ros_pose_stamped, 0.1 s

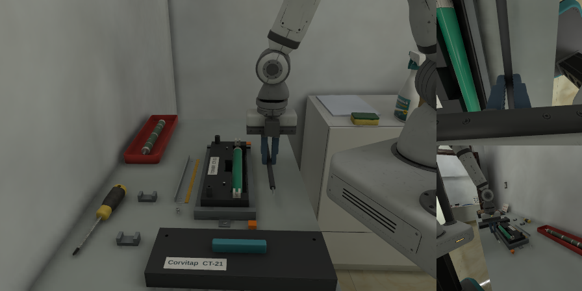R 262 287 61, 0 0 -100, -46 -89 0, 11. Base. Camera -323 661 422, 84 -35 -43, -39 -92 -2
pose: {position: {x: 0.2618, y: 0.2874, z: 0.0610}, orientation: {x: 0.972, y: -0.235, z: 0.000, w: 0.001}}
gripper: {position: 0.0110}
base: {forward: 0.0000, left: 0.0000, turn_left: 0.000}

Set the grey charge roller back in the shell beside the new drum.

pose: {position: {x: 0.2773, y: 0.3213, z: 0.0891}, orientation: {x: 0.972, y: -0.235, z: 0.000, w: 0.002}}
gripper: {position: 0.0072}
